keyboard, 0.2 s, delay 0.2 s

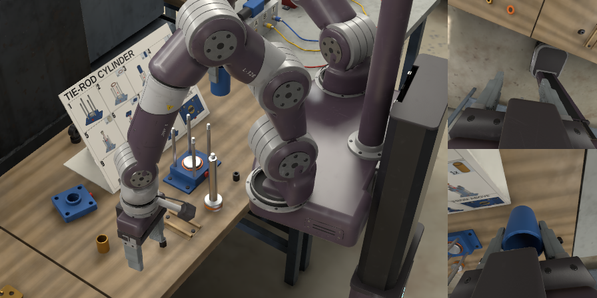R -8 1175 1616, 0 100 0, 57 0 82, 59. L -147 1021 834, 0 100 1, 44 -1 90, 66. Base. Camera 1321, 0 67 74, 100 0 0

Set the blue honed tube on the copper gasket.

R> a13 r25 s43 x10
